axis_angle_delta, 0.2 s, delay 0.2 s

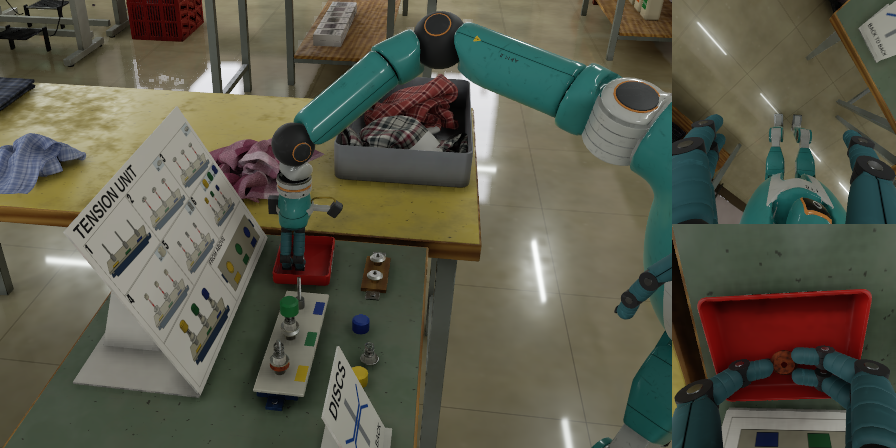R 416 -624 5, 0 -1 -100, 69 73 -1, 17, tips 0 -19 129, 12 15 130, -12 15 130. L 435 63 284, 0 0 -100, 0 -100 0, 126, tips 0 75 145, 12 -74 147, -12 -74 147. Camera 1033 243 734, -54 -66 -52, -77 63 0

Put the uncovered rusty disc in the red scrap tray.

right position: 0.0 0.0 0.1; rotation: 0.00 0.00 -1.00 1.4; gripper: 3.7; thumb: 0.0 -0.8 0.0; index: 0.0 1.2 0.1; middle: 0.0 1.2 0.1
left position: 0.0 0.0 0.0
